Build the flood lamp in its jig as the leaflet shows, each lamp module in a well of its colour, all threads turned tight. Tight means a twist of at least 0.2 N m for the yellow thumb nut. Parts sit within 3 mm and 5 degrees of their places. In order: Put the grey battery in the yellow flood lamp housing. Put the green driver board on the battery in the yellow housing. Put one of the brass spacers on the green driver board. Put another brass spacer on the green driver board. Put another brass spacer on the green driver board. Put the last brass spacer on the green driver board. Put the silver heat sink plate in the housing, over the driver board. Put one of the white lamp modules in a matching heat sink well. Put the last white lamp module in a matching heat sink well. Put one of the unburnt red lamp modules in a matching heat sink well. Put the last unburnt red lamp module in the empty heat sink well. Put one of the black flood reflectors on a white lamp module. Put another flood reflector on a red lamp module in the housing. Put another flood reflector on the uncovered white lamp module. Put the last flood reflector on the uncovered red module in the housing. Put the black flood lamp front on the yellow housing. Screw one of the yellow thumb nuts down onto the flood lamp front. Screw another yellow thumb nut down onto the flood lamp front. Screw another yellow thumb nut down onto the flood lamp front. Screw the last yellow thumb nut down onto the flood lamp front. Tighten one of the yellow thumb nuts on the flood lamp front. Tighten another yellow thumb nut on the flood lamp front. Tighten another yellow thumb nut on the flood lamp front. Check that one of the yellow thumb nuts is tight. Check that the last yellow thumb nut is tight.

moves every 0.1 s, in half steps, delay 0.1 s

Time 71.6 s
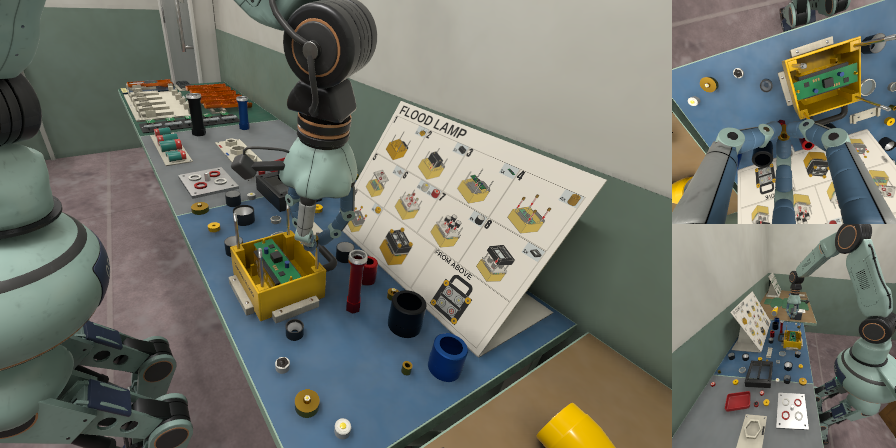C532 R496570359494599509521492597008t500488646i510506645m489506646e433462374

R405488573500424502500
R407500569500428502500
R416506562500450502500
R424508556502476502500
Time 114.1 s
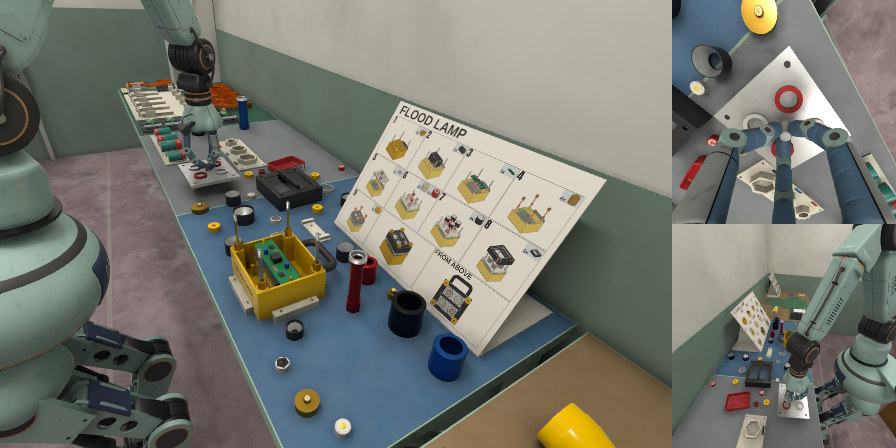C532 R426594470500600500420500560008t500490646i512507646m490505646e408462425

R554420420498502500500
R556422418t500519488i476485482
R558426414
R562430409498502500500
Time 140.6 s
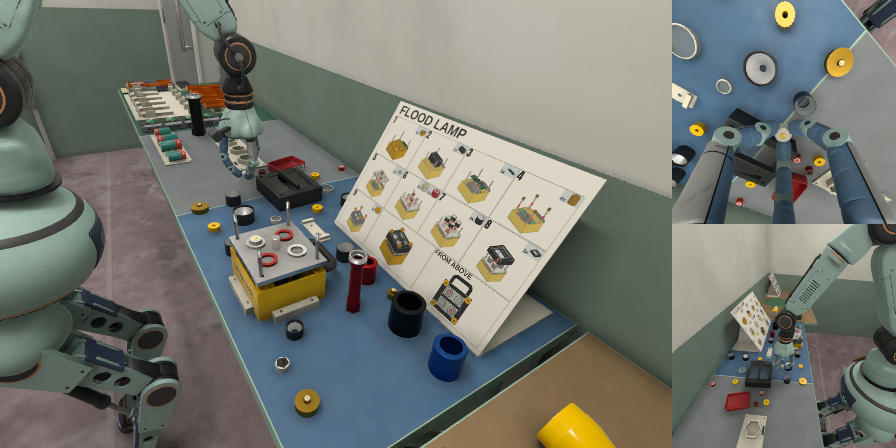C532 R455589447500600501440499580015t500484646i512507646m485508647e405458426

R548426410498540500500t500509496m512493494
R551436404498540500500
R555454398498542500500
R556472394498544500500
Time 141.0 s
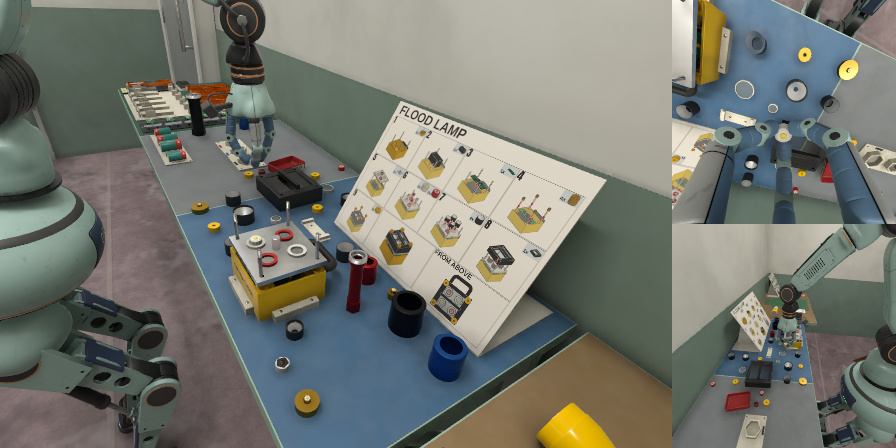C532 R465572427500600501467499594015t500485646i512507646m486508646e400453417

R558492391498542500500
R558508389498540500500
R558520389498540500500
R556528392498538498500
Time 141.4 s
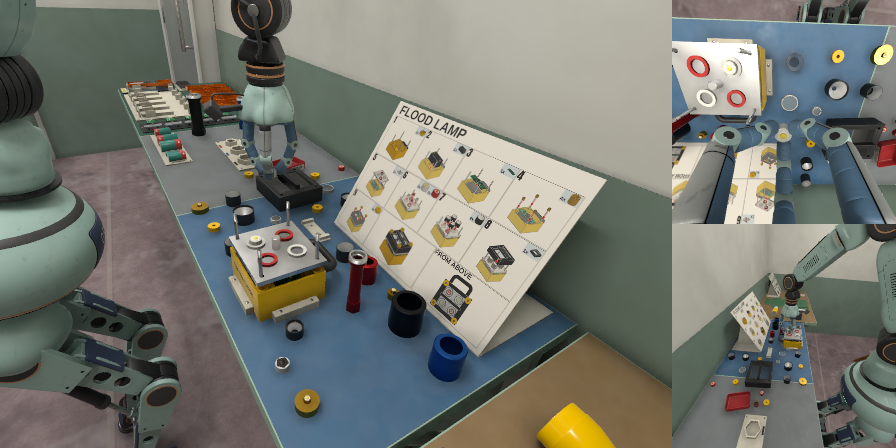C532 R477569403499600501498499600015t500485646i512507646m486508646e407456410

R555532398498536498500
R547534408498532500500
R535536433498524500500
R521536462498514498500
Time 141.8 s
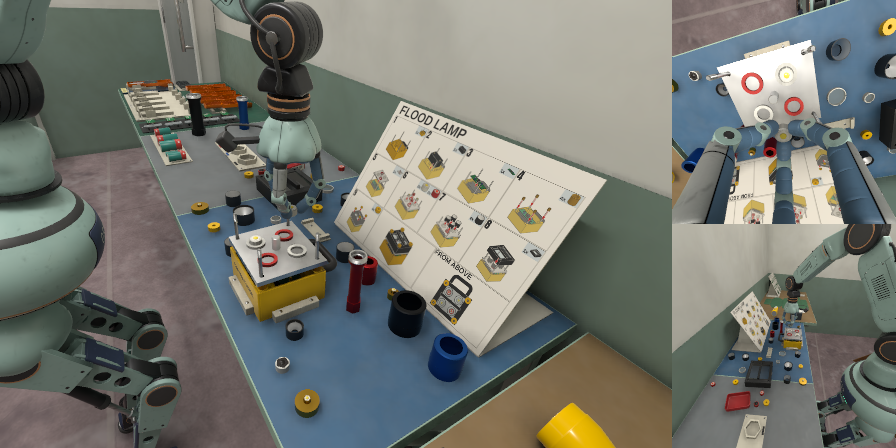C532 R488576380499600501525500597015t500485646i512507646m486508646e420464401

R509522485t500507496i490495495m510494495
R502508496t500506497i492496496m508496496
hold
hold
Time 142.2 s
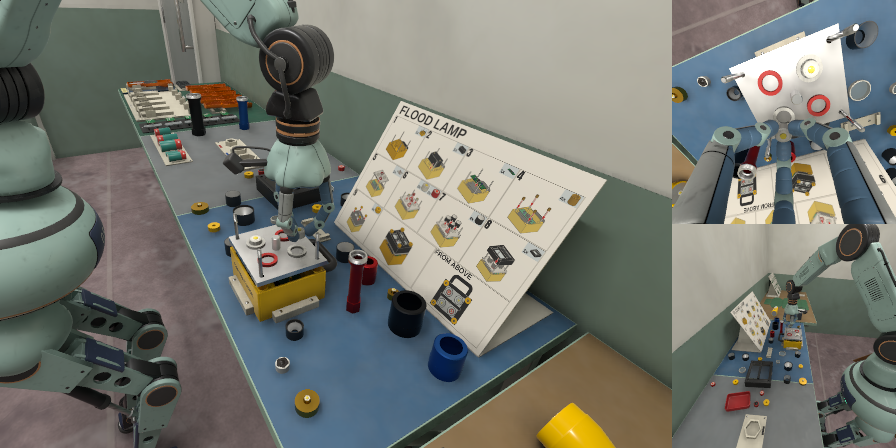C532 R491580375500600500531500595015t500484646i512507646m486508646e424468398

hold
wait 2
R498512500
R496526500
R496528500
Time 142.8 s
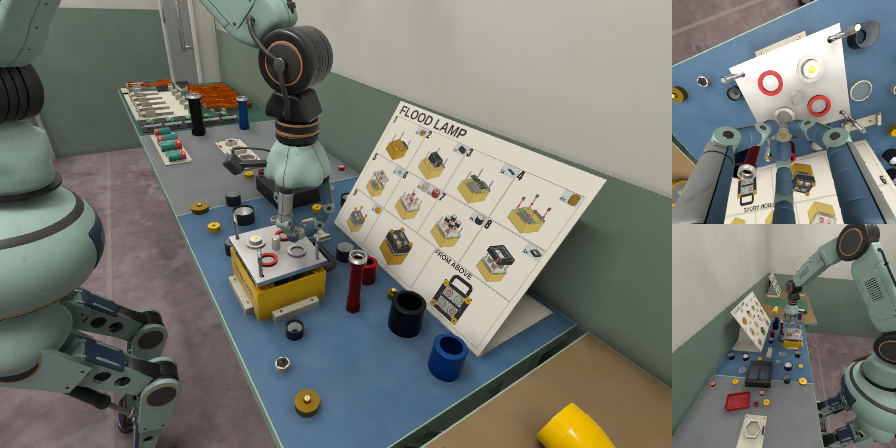C532 R491581375500600500531500595015t500484646i512507646m485508646e424468398

R498524500500500498500
R498518502
R500512500
R500506500
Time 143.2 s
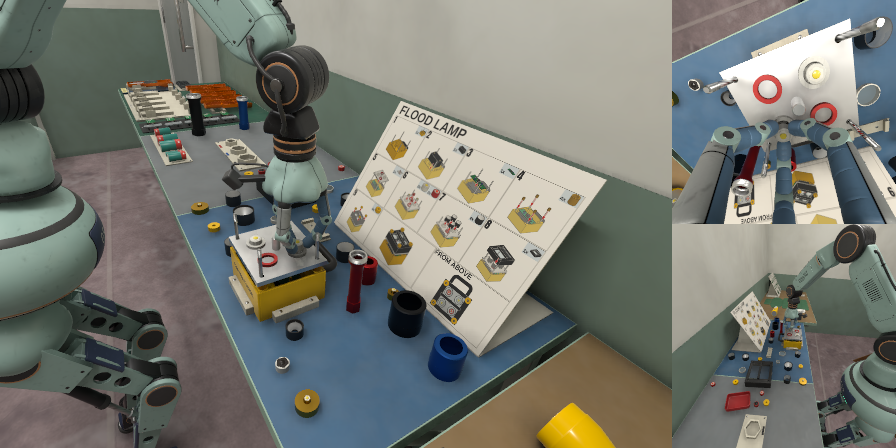C532 R490587375501600500531500595015t500484646i512507646m485508646e426470397

hold
Ri491496496m509495495
hold
hold
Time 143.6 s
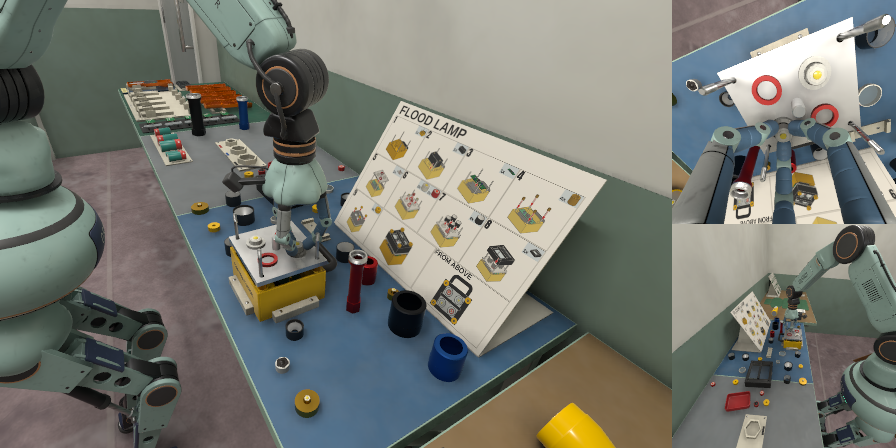C532 R490587375501600500531500595015t500484646i512507646m485508646e426470397

Rt500503499i496498498m504498498
Rt500499500i500499500m500500501
Rt500498500i502501500m498501500
Rt500496500i504502500m497502500
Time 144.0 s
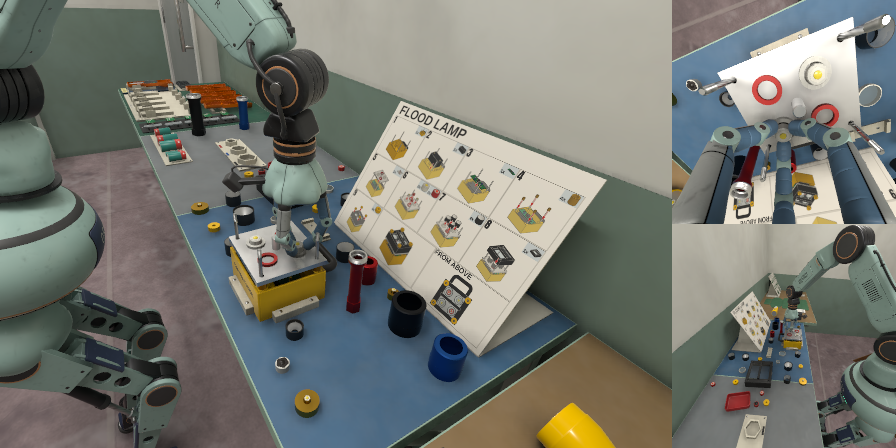C532 R490587375501600500531500595017t500483646i513507646m484509647e426470397

Rt500496500m497502500
Rt500497500i503502500m498502500
Rt500499500m499501500
Ri503502500
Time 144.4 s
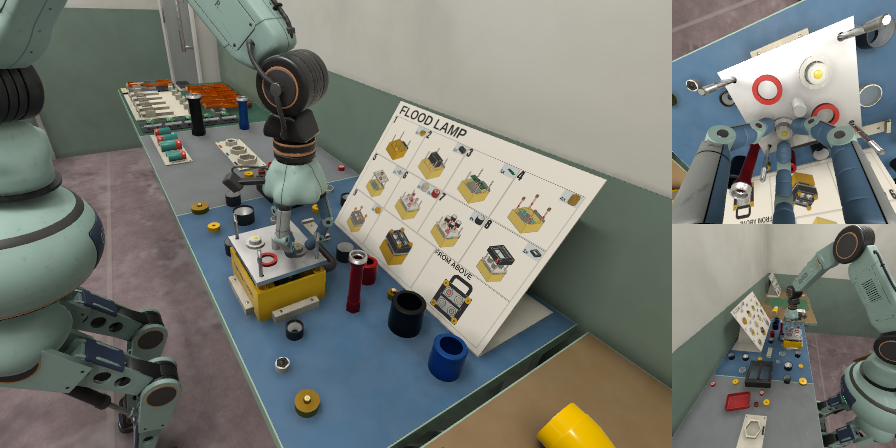C532 R490588375501600500531500595025t500479646i516509646m482511647e426470397

Rt500499500
hold
hold
hold
R500478504500502500500
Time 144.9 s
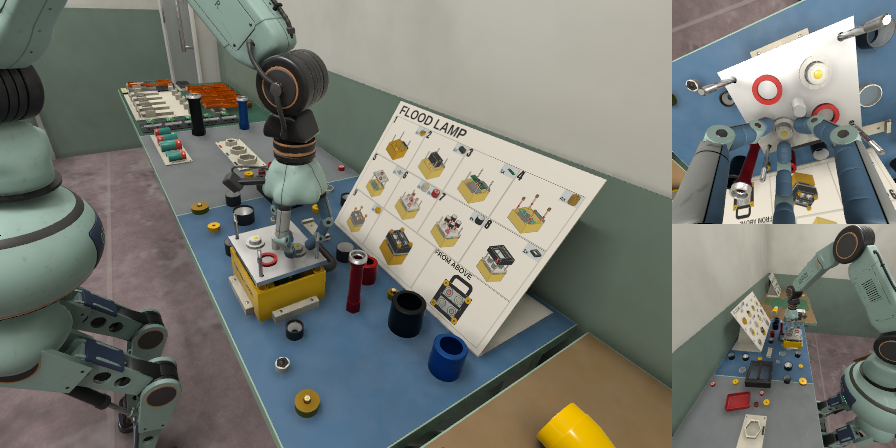C532 R490588375501600500531500595027t500478646i519511646m481511647e426470397

R503456514
R505446544502508498500
R509444574504514498500
R513444597504516498500
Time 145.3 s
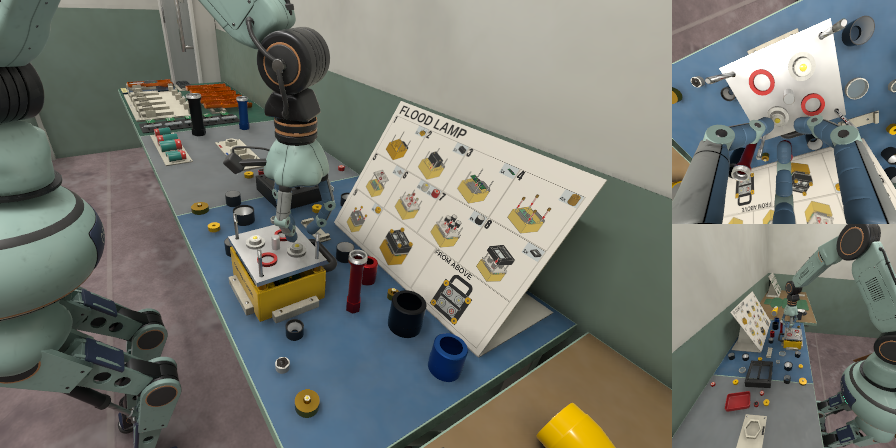C532 R491580379502600500534499594028t500478646i519511646m481511647e422467400

R516448613504516496500
R519458621504516496500
R517470625506518496500
R517482629506518496500
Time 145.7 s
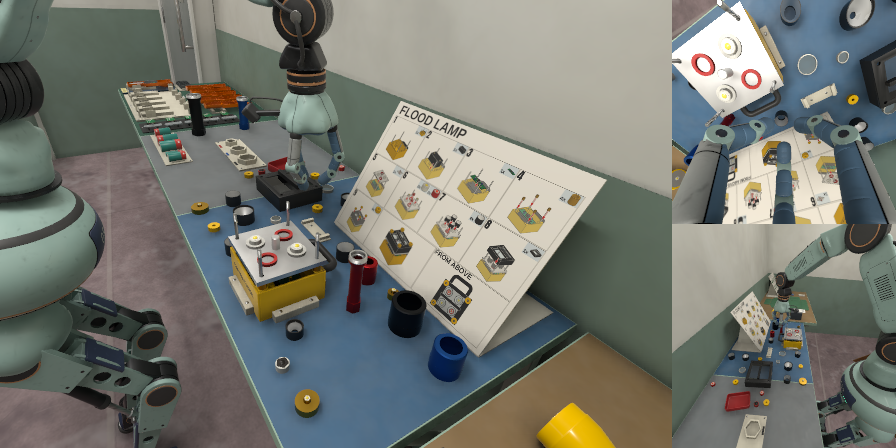C532 R495569403505600502545496589028t500478646i519511646m481511647e417462409

R520490631506518496500
R519496629506520498500
R519500629508520497500
R517508629508520495500
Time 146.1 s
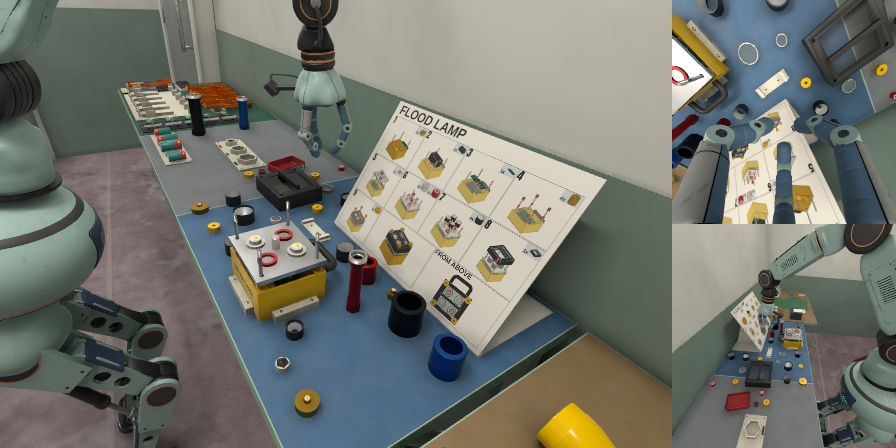C532 R499566432508600504558492581028t500478646i519511646m481511647e417464419

R517516627506518496500
R517526625506518496500
R519536623508520495500
R519550619508518495500
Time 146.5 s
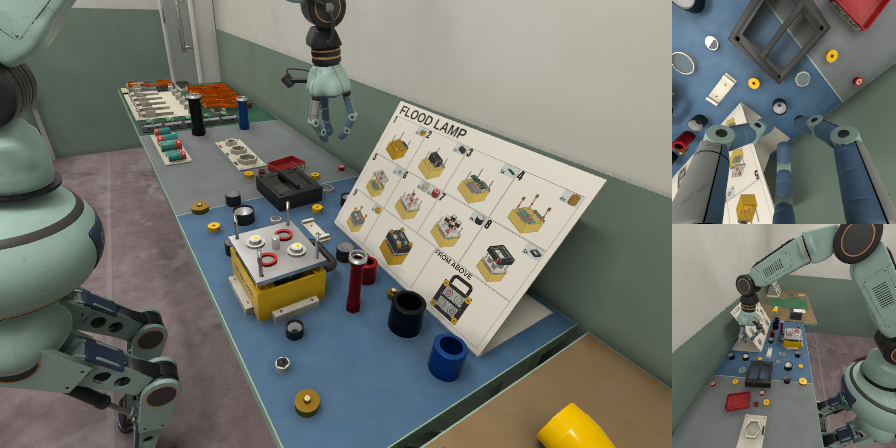C532 R504569460512599506568487572028t500478646i519511646m481511647e422470430

R516562615508518495500
R516572609508518495500
R516580605508516495500
R515582595508516497500
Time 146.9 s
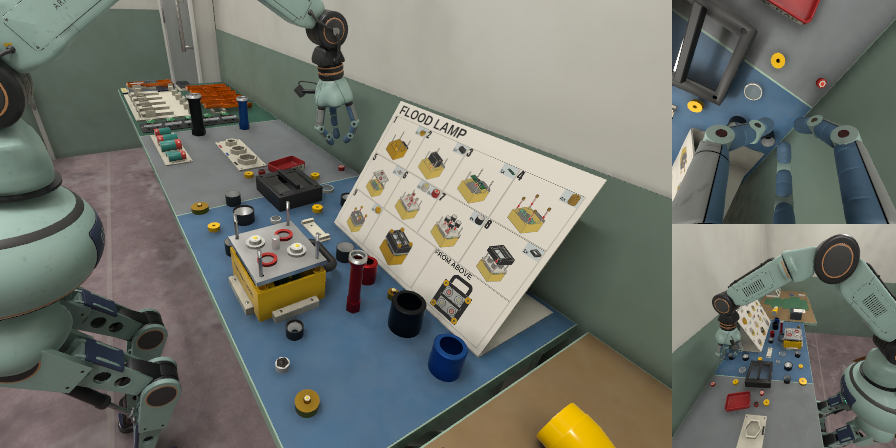C532 R508581486516598509577482561028t500478646i519511646m481511647e428483442

R514576585506514498500
R511564561504510498500
R504550534504506498500
R503528512
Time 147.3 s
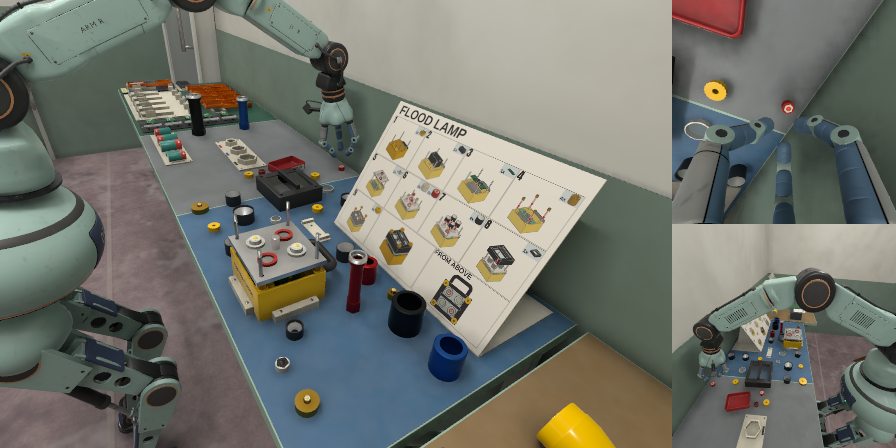C532 R510597504518598511583479552028t500478646i519511646m481511647e433500453

R502510502
hold
hold
hold
hold
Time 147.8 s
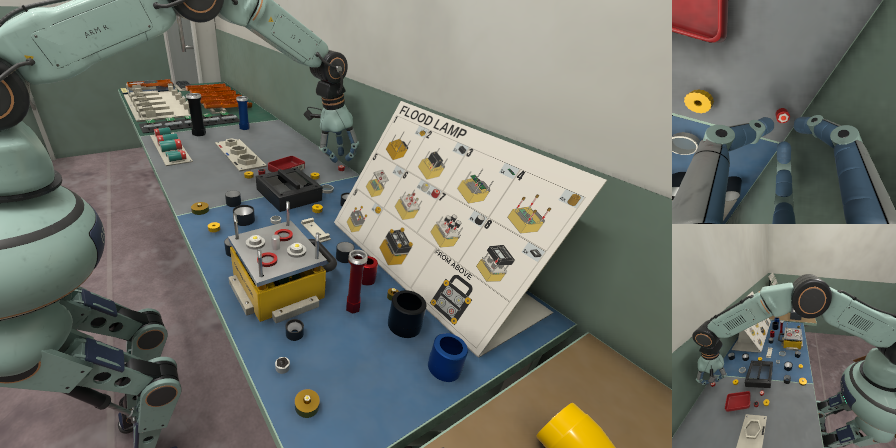C532 R511601506519597512583478551028t500478646i519511646m481511647e434503454

hold
R502516504
R505532508
R504538506
R502528504
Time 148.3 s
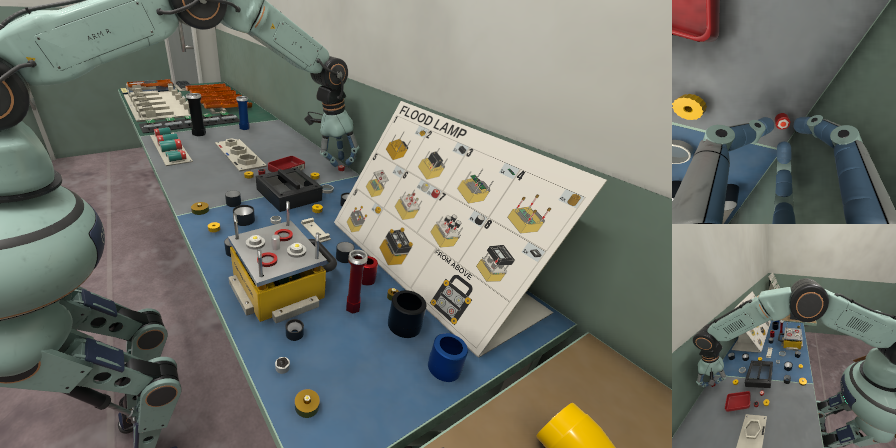C532 R511605507519598512583478551028t500478646i519511646m481511647e435506455

R500516500
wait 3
Rt500501500i498499500m502499500
Rt500504499i495497498m506497498
Rt500501500i499499500m501499500
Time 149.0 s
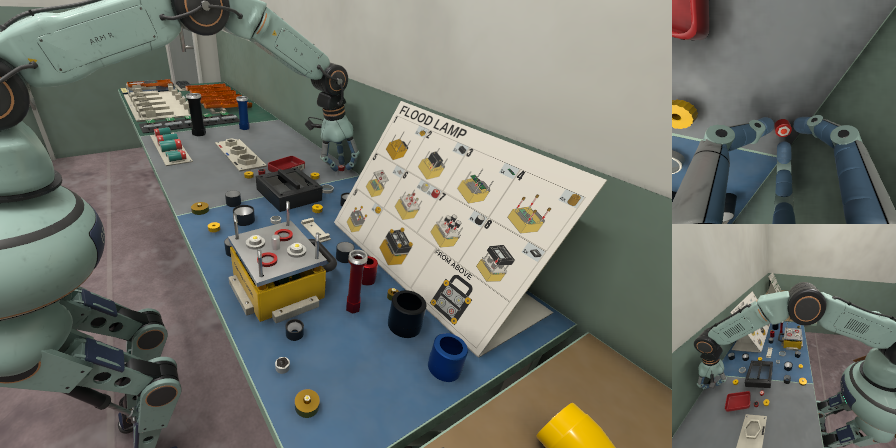C532 R512608507519597512583478551027t500478646i519511646m482511647e436508455

Rt500504499i495497498m505497498
R500502500t500499500i500500501m500500501
Rt500503499i496498498m504498498
Rt500499500i501501500m499500500
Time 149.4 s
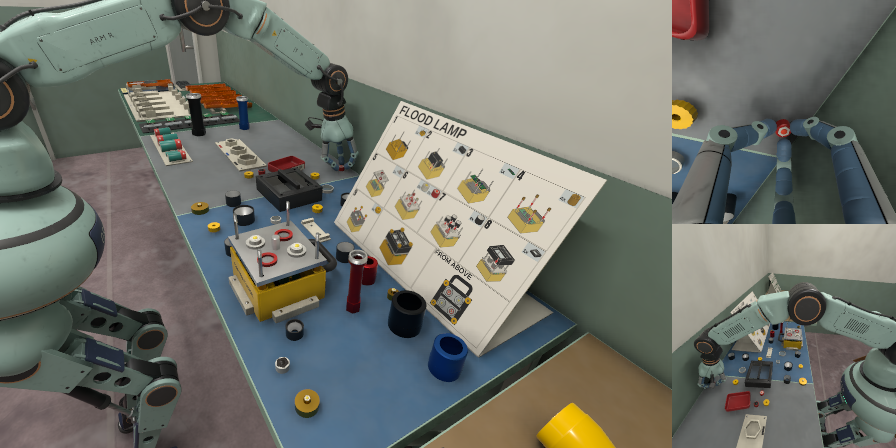C532 R512608507519597512583478551019t500481646i515508645m486508646e436508455

Rt500503499i497498498m503498498
hold
Ri497499499
hold
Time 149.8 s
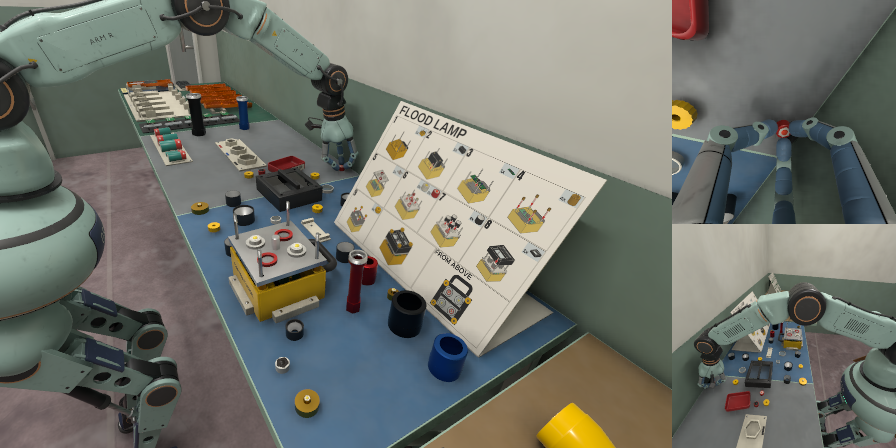C532 R512608507519597512583478551015t500483645i513507644m488507644e436508455

hold
R494500496i499499500
R485500491
R479498487
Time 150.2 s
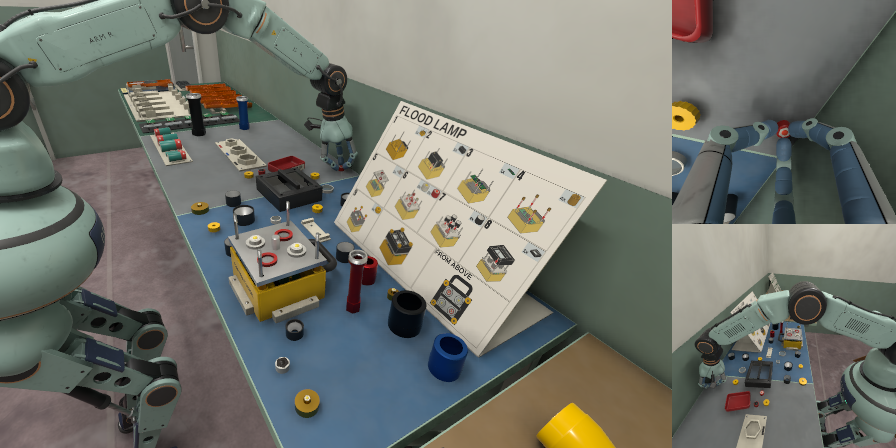C532 R511608506519597512583478551014t500484645i512508644m488507644e435508455

R475500486m501499500
R477500486m501500500
R477500484
R481500487500500500500m501499500
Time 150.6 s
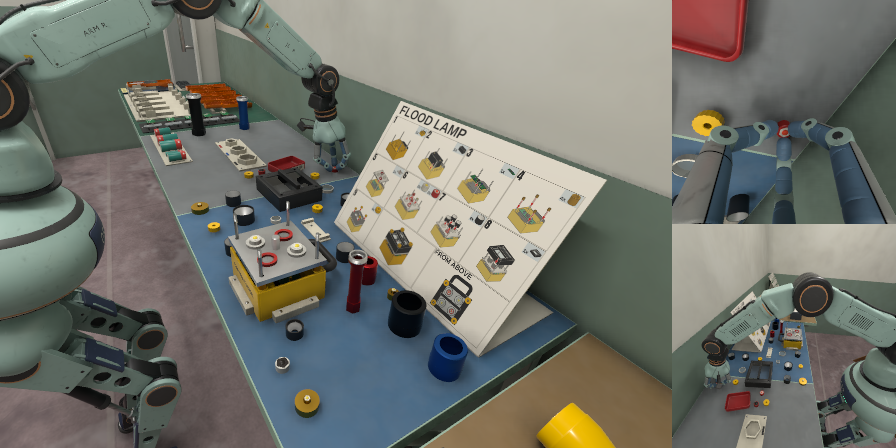C532 R506608503519597512583477551013t500484645i512507644m488507644e433502454

Rt500501500
Ri499499500
R500502500
hold
hold
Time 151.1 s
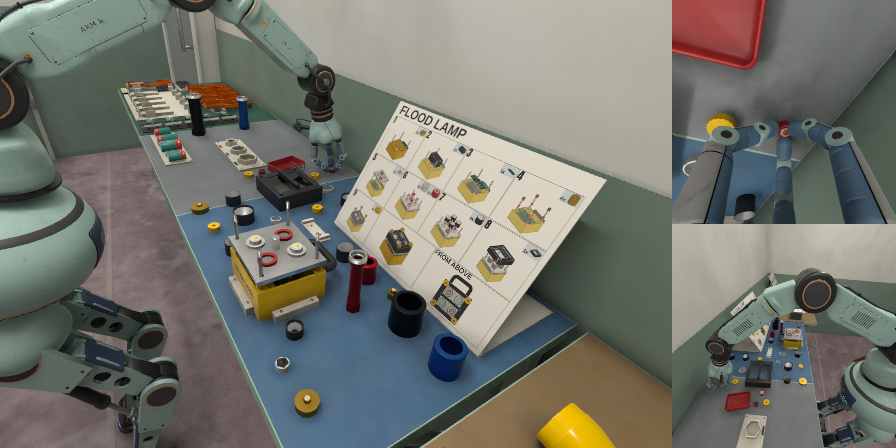C532 R504608502519597512583477551013t500485645i512507644m489507644e432499453

hold
Rt500499500i500499500
Rt500497501i503502501m497501501
Rt500494502i506503502m494503502
Rt500494502i507504502m492504502
Ri506503502m493504502
Ri503502501m496502501
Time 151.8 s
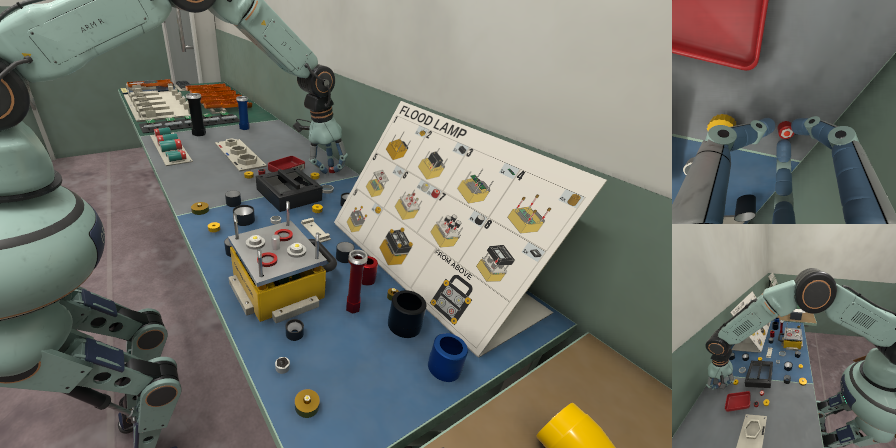C532 R504608502519597512583477551024t500479646i517510646m483510646e432499453

Rm499501500
hold
R500500500498500502500
R502502502493500511500
R502504502489500517500
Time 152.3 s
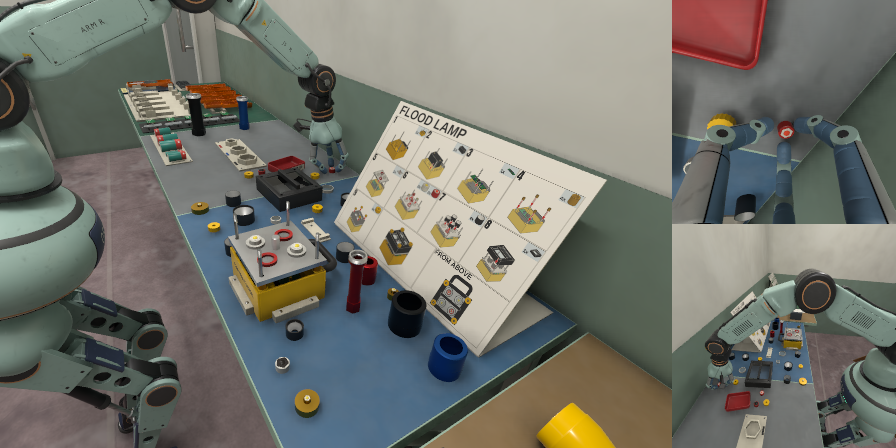C532 R504608502518598511584479551028t500478647i519511647m481511646e432499453

R502504502489500517500
R502502502489500517500
R502502502489498517500
R502504500493498513500
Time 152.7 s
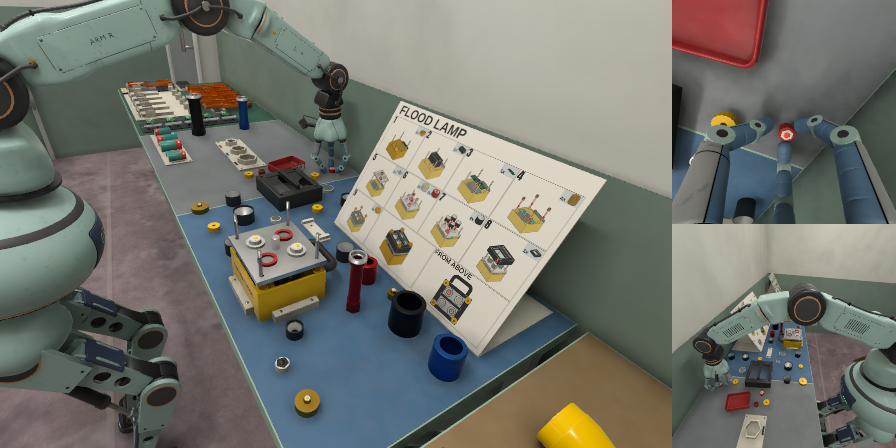C532 R504609502504600503585495552028t500478647i519511647m481511646e436508455

R500502500496500506500
hold
hold
hold
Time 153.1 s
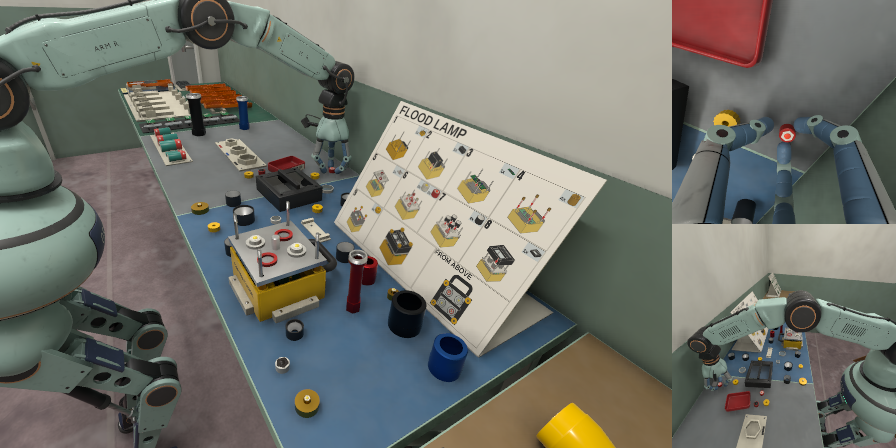C532 R504609502500600500585500552028t500478647i519511647m481511646e437514456

R504500502
R508500503
hold
hold
hold
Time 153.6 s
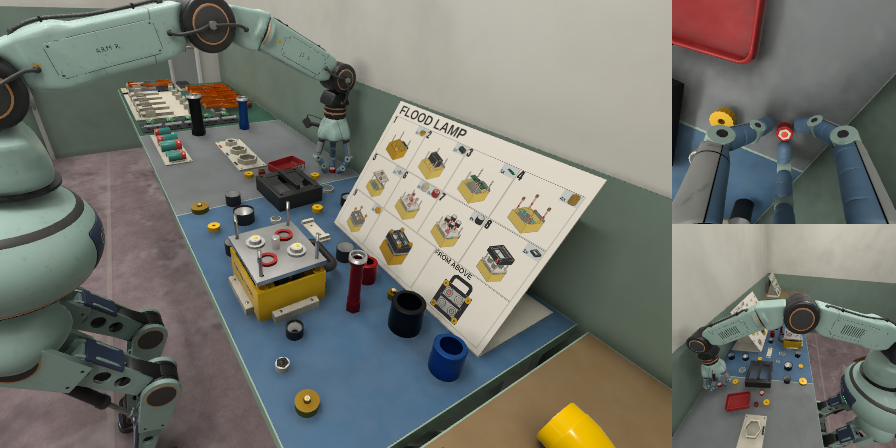C532 R505609503500600500585500552028t500478647i519511647m481511646e438516457

Rt500505500i495497500m504498500
hold
Rt500506500m504498500
Rt500506500i495497500m504497500
Rm504497500
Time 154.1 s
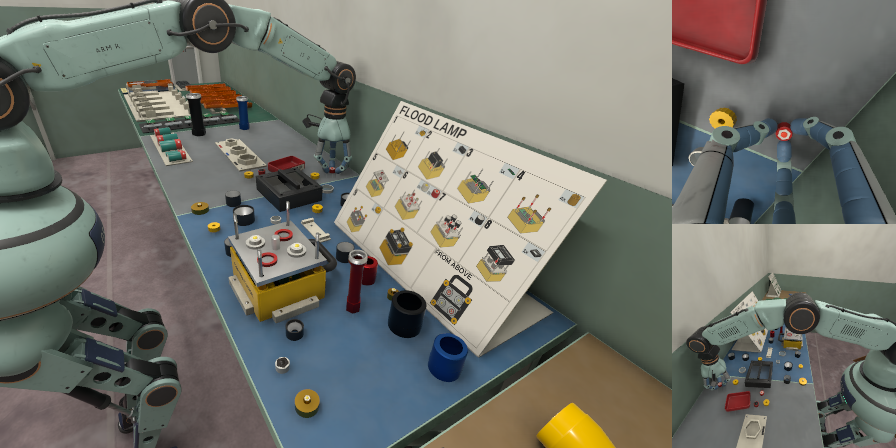C532 R505609503500600500585500552020t500483647i515509647m484509646e438516457

Rt500502499i498499499m501499499
Rt500505497i494496496m505497497
Rt500508495i489494493m510494494
R500488498t500510495i487492493m512493494
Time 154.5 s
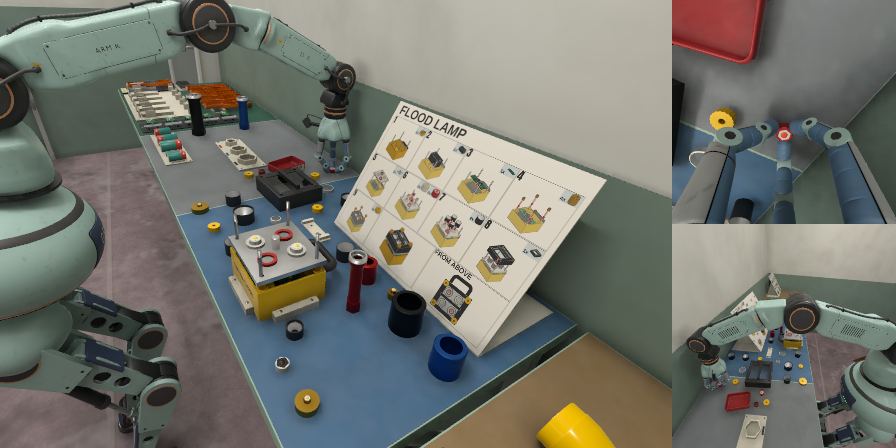C532 R505609503500600500585500552016t500485647i514508647m485509646e438516457

R500466494m512493493
R496450474500498500500
R490444443500494500500
R486438415500492500500
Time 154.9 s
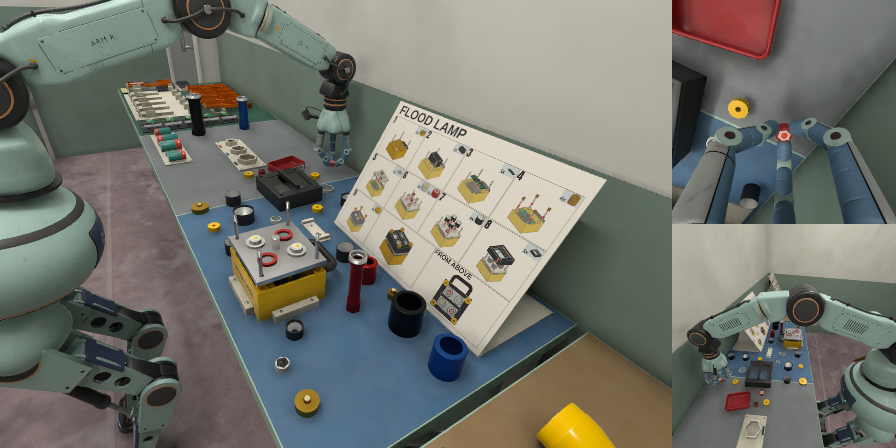C532 R504602499500600500585500553015t500485646i513507646m486508646e437510455

R483430399500492500500
R480428391500492500500
R480428389498492500500
R482432389498492502500
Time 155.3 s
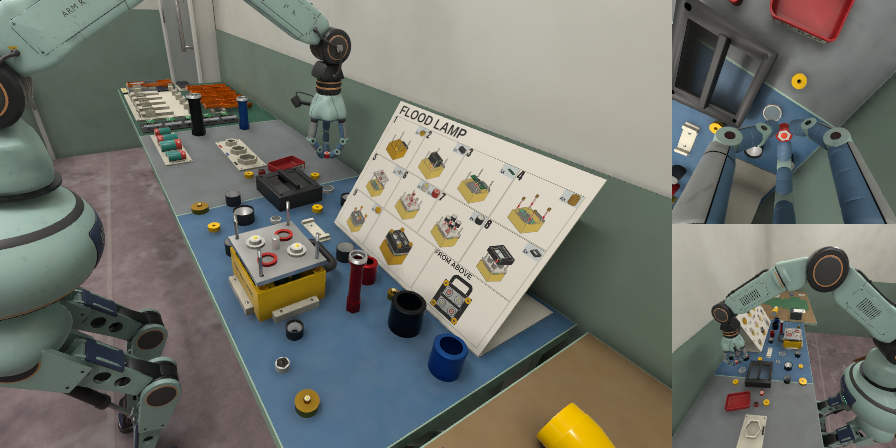C532 R500587476501600501581498559015t500485646i513507647m486508646e431487442

R481436383498490502500
R479444381498490502500
R479450377498490500500
R479462375498490500500
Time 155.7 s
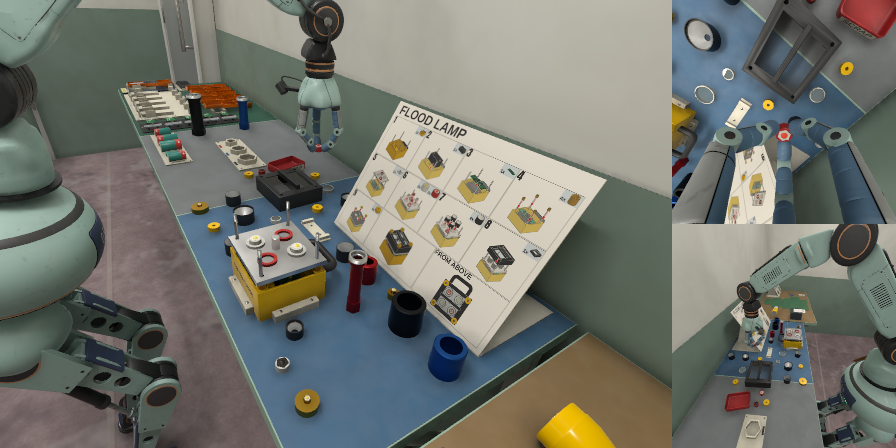C532 R495573451501600501577499564015t500485646i513507647m486508646e422471429

R478474369498490502500
R478488369498490502500
R480500369498490500500
R480508369498492500500
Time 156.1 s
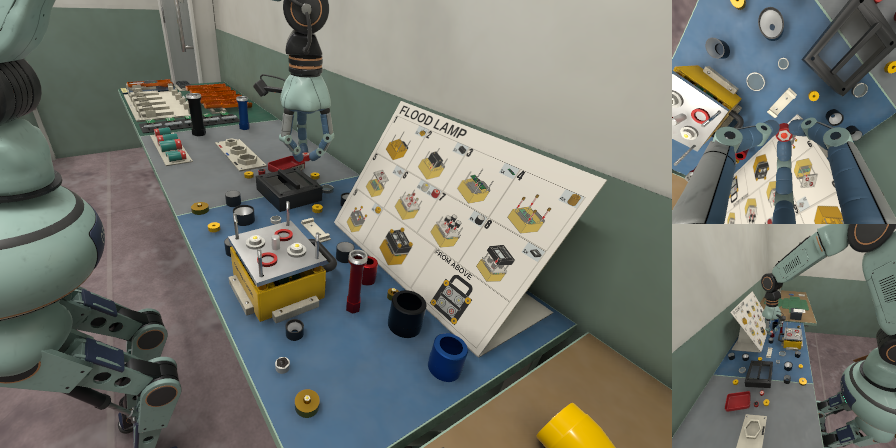C532 R490569423501600500571499570015t500485646i513507647m486508646e415462418

R478514369498492500500
R478518369498490500500
R478522369498492500500
R479524375498492500500
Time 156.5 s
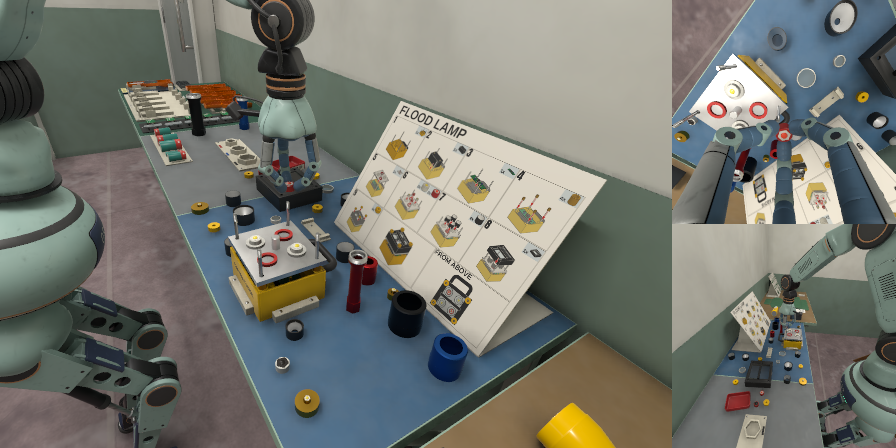C532 R484572394501600501567499575015t500485646i513507647m486508646e413460408

R481526381498492500500
R485530403498494500500
R489532435498496500500
R494526466
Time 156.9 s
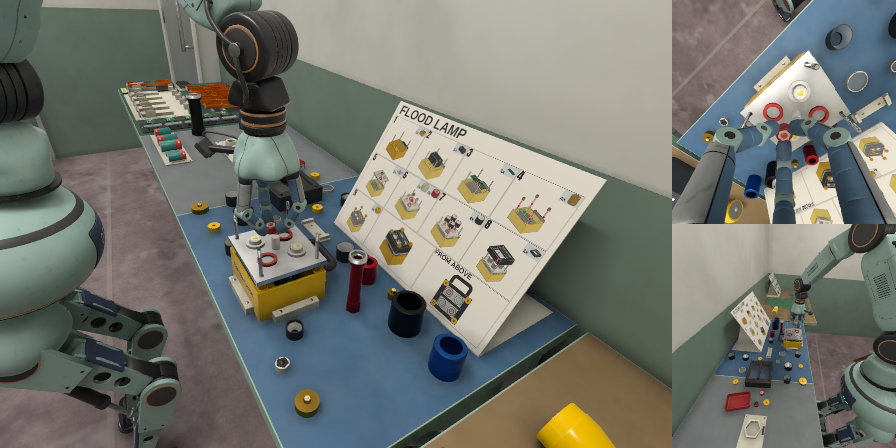C532 R480578371501600500563499578015t500485646i513507647m486508646e416462398

R499512488
hold
Ri487494493m511493495
hold
